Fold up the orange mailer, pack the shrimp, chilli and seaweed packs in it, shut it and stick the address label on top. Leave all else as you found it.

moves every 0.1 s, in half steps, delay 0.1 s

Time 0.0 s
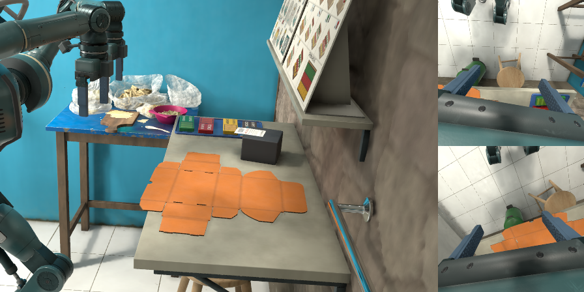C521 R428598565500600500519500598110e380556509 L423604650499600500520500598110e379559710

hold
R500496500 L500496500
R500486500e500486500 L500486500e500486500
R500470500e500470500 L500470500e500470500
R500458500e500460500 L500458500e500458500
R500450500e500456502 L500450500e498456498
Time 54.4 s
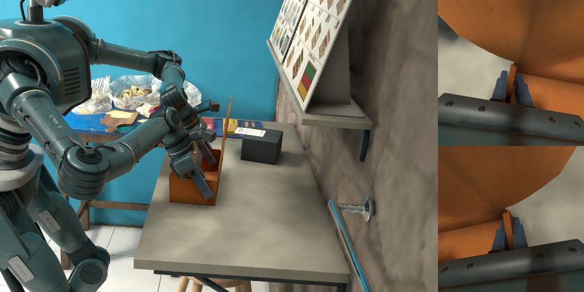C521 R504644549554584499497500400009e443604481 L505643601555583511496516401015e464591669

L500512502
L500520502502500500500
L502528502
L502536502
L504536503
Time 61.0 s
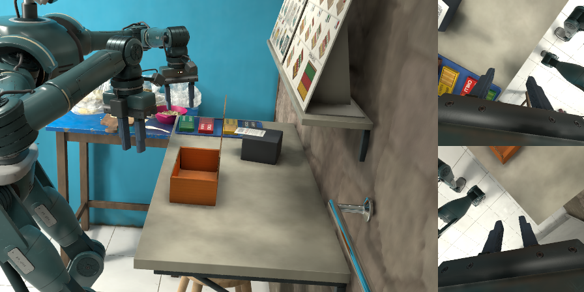C521 R459608525510599500586491450030e413578466 L480619650509600500404508474060e435577712

L571508574502518502500
L575510577502520502500
L573510577502520502500
L573508575502520502500
L571508574502518502500
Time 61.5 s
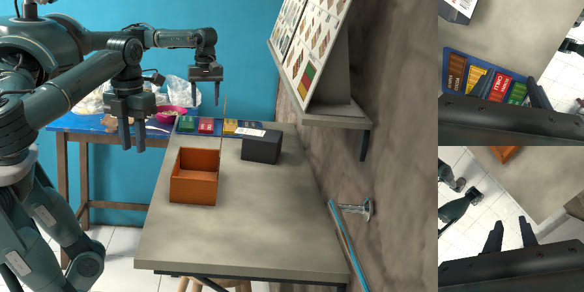C521 R459608525510599500586491450030e413578466 L502622672505600499400505493060e435578712

L568512578502516502500
L564516581502514502500
L554522582502510500500
L542530580
L530544568
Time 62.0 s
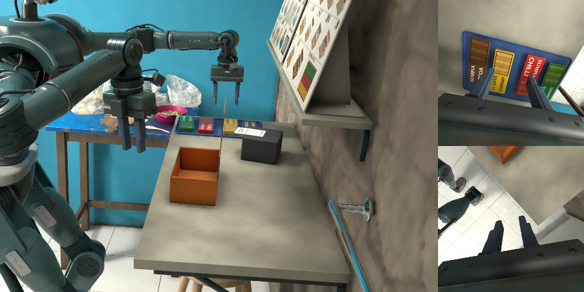C521 R459608525511599500586491450030e413578466 L516628694503600500400503502060e440579707

L522552552
L514548529
L504536511500500500500
L500518500
L500508498
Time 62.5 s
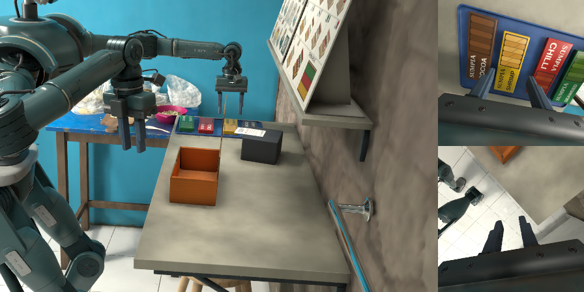C521 R459608525510599500586491450030e413578466 L518637700502600500400502502060e441582705

hold
hold
L502510498
L506522499
L506536499
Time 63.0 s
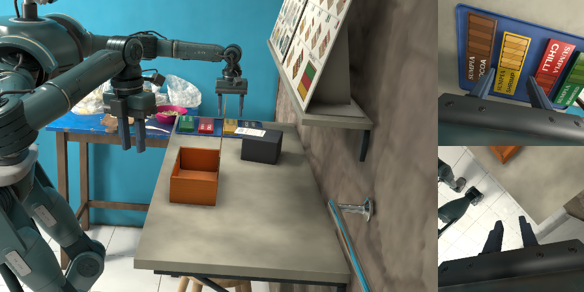C521 R459608525510599500586491450030e413578466 L519640699503600500400503502060e442584704

L504542499
L502536500
L502524500
L500512500
hold
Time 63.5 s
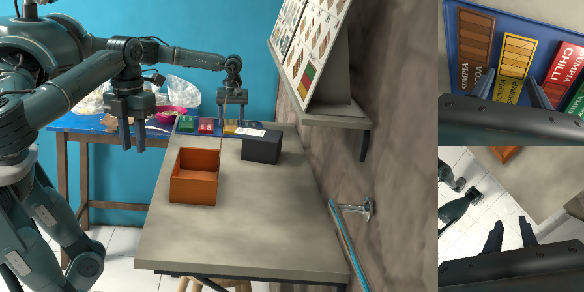C521 R459608525510599500586491450030e413578466 L519648699503600500400503502060e443587702

hold
L500500500500500500497
hold
L500500500500500500497
hold
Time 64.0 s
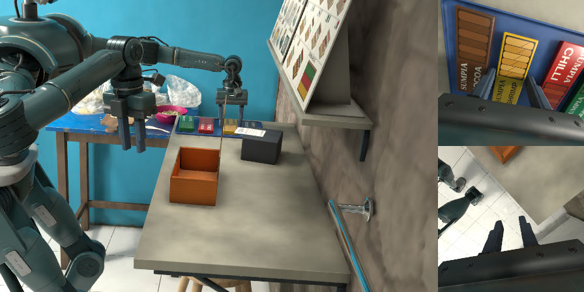C521 R459608525510599500586491450030e413578466 L519648699503600500400503502054e443587702

L500500500500500500497
hold
L500500500500500500497
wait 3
L500488500
L500472498
